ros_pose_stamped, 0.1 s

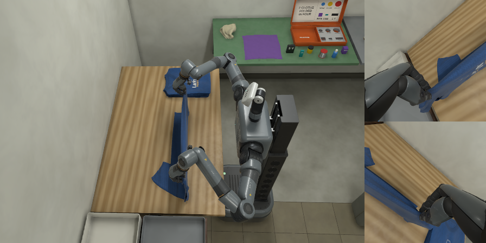R 459 -288 270, -30 -1 -95, 95 0 -30, 0, tips 16 37 124, 24 51 125, 6 51 125, -13 48 121. L 446 294 270, -31 1 -95, -95 0 31, 0, tips 16 -35 124, 24 -51 125, 6 -51 125, -13 -48 121. Base. Camera 347 994 1758, 6 -58 -81, -100 -3 -5
right_pose: {position: {x: 0.4591, y: -0.2876, z: 0.2700}, orientation: {x: -0.697, y: -0.700, z: 0.112, w: 0.105}}
right_gripper: {position: 0.0000}
right_thumb: {thumb_x: 0.0156, thumb_y: 0.0370, thumb_z: 0.1242}
right_index: {index_x: 0.0238, index_y: 0.0509, index_z: 0.1249}
right_middle: {middle_x: 0.0056, middle_y: 0.0508, middle_z: 0.1251}
right_ring: {ring_x: -0.0126, ring_y: 0.0480, ring_z: 0.1212}
left_pose: {position: {x: 0.4465, y: 0.2938, z: 0.2696}, orientation: {x: 0.698, y: -0.699, z: -0.113, w: 0.108}}
left_gripper: {position: 0.0000}
left_thumb: {thumb_x: 0.0163, thumb_y: -0.0351, thumb_z: 0.1244}
left_index: {index_x: 0.0238, index_y: -0.0510, index_z: 0.1251}
left_middle: {middle_x: 0.0056, middle_y: -0.0515, middle_z: 0.1251}
left_ring: {ring_x: -0.0126, ring_y: -0.0478, ring_z: 0.1212}
base: {forward: 0.0000, left: 0.0000, turn_left: 0.000}

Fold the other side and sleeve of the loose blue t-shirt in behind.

right_pose: {position: {x: 0.4543, y: -0.2872, z: 0.2699}, orientation: {x: -0.697, y: -0.700, z: 0.112, w: 0.105}}
right_thumb: {thumb_x: 0.0203, thumb_y: 0.0683, thumb_z: 0.1105}
right_index: {index_x: 0.0217, index_y: 0.0323, index_z: 0.1159}
right_middle: {middle_x: 0.0056, middle_y: 0.0413, middle_z: 0.1199}
right_ring: {ring_x: -0.0122, ring_y: 0.0480, ring_z: 0.1212}
left_pose: {position: {x: 0.4430, y: 0.2939, z: 0.2695}, orientation: {x: 0.697, y: -0.699, z: -0.114, w: 0.108}}
left_thumb: {thumb_x: 0.0203, thumb_y: -0.0678, thumb_z: 0.1098}
left_index: {index_x: 0.0218, index_y: -0.0320, index_z: 0.1161}
left_middle: {middle_x: 0.0056, middle_y: -0.0413, middle_z: 0.1195}
left_ring: {ring_x: -0.0131, ring_y: -0.0476, ring_z: 0.1211}
